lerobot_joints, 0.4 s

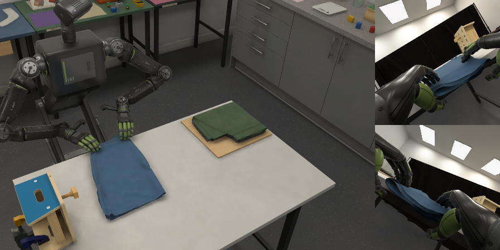R joints 30 43 -99 119 -73 -74 113, 373 -62 -13, 77 30 -56, 55 10 83, 73, tips 15 2 124, 21 91 126, 4 91 125, -13 91 121, -28 93 108. L joints 22 53 -83 130 -58 -56 103, 367 80 -2, 62 -35 -71, -69 19 -70, 52, tips 15 -13 125, 21 -80 125, 4 -80 125, -13 -79 121, -28 -80 110. Torso joints 320. Base. Camera 1802 -574 1315, -64 47 -62, 56 83 5
{"right_j1.pos": 29.9, "right_j2.pos": 43.4, "right_j3.pos": -98.6, "right_j4.pos": 119.2, "right_j5.pos": -73.3, "right_j6.pos": -73.8, "right_j7.pos": 112.6, "right_grip.pos": 76, "right_thumb_x.pos": 15.1, "right_thumb_y.pos": 2.5, "right_thumb_z.pos": 124.0, "right_index_x.pos": 20.9, "right_index_y.pos": 90.7, "right_index_z.pos": 125.6, "right_middle_x.pos": 4.2, "right_middle_y.pos": 90.8, "right_middle_z.pos": 125.4, "right_ring_x.pos": -12.6, "right_ring_y.pos": 91.4, "right_ring_z.pos": 121.3, "right_little_x.pos": -27.9, "right_little_y.pos": 92.7, "right_little_z.pos": 107.7, "left_j1.pos": 22.4, "left_j2.pos": 53.0, "left_j3.pos": -82.9, "left_j4.pos": 130.0, "left_j5.pos": -58.1, "left_j6.pos": -55.8, "left_j7.pos": 103.0, "left_grip.pos": 54, "left_thumb_x.pos": 14.9, "left_thumb_y.pos": -13.4, "left_thumb_z.pos": 124.5, "left_index_x.pos": 21.1, "left_index_y.pos": -80.0, "left_index_z.pos": 125.2, "left_middle_x.pos": 4.1, "left_middle_y.pos": -80.5, "left_middle_z.pos": 125.3, "left_ring_x.pos": -12.7, "left_ring_y.pos": -78.7, "left_ring_z.pos": 121.5, "left_little_x.pos": -27.7, "left_little_y.pos": -80.5, "left_little_z.pos": 109.5, "t1.pos": 320.3, "forward.pos": 0.0, "left.pos": 0.0, "turn_left.pos": 0.0}

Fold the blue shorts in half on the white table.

{"right_j1.pos": 29.5, "right_j2.pos": 41.9, "right_j3.pos": -98.6, "right_j4.pos": 115.3, "right_j5.pos": -78.5, "right_j6.pos": -74.8, "right_j7.pos": 115.6, "right_grip.pos": 65, "right_thumb_x.pos": 15.1, "right_thumb_y.pos": 10.8, "right_thumb_z.pos": 124.4, "right_index_x.pos": 20.9, "right_index_y.pos": 86.7, "right_index_z.pos": 125.6, "right_middle_x.pos": 4.2, "right_middle_y.pos": 87.1, "right_middle_z.pos": 125.4, "right_ring_x.pos": -12.6, "right_ring_y.pos": 85.8, "right_ring_z.pos": 121.3, "right_little_x.pos": -27.8, "right_little_y.pos": 87.4, "right_little_z.pos": 108.8, "left_j1.pos": 21.9, "left_j2.pos": 52.7, "left_j3.pos": -82.7, "left_j4.pos": 129.0, "left_j5.pos": -61.1, "left_j6.pos": -55.6, "left_j7.pos": 104.4, "left_grip.pos": 48, "left_thumb_x.pos": 14.9, "left_thumb_y.pos": -18.3, "left_thumb_z.pos": 123.6, "left_index_x.pos": 21.1, "left_index_y.pos": -78.4, "left_index_z.pos": 125.2, "left_middle_x.pos": 4.1, "left_middle_y.pos": -78.3, "left_middle_z.pos": 125.3, "left_ring_x.pos": -12.7, "left_ring_y.pos": -75.7, "left_ring_z.pos": 121.4, "left_little_x.pos": -27.3, "left_little_y.pos": -76.8, "left_little_z.pos": 109.5, "t1.pos": 320.3, "forward.pos": 0.3, "left.pos": 0.0, "turn_left.pos": 0.0}
